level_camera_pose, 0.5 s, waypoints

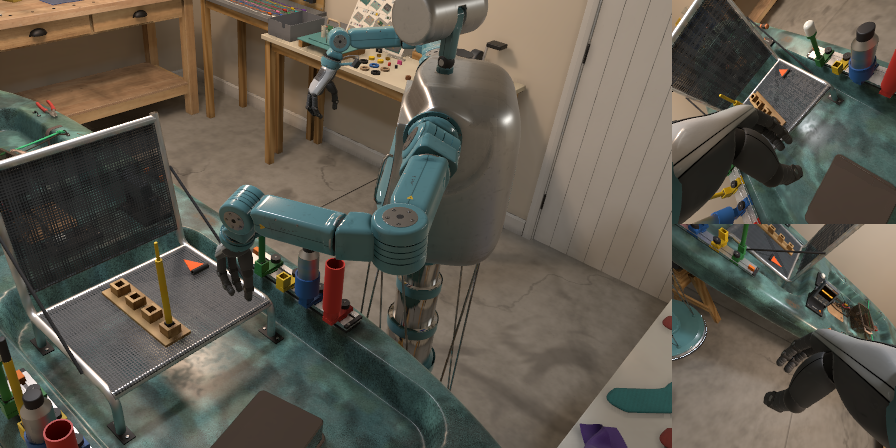R 22 817 1876, 27 95 16, -82 31 -48, 43, tips 15 18 125, 24 76 126, 6 76 125. L -136 820 972, 20 95 -24, 61 -31 -73, 34, tips 15 -22 125, 24 -71 125, 6 -71 125. Base. Camera 1066, 4 55 83, 100 -6 0
R506704719527595516418531452043t500500500i500500500m500500500 L466705493520595476561469427034t500500500i500500500m500500500 B500500500

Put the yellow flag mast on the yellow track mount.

Ri500501500 Lt501500499i500499500 B507508470
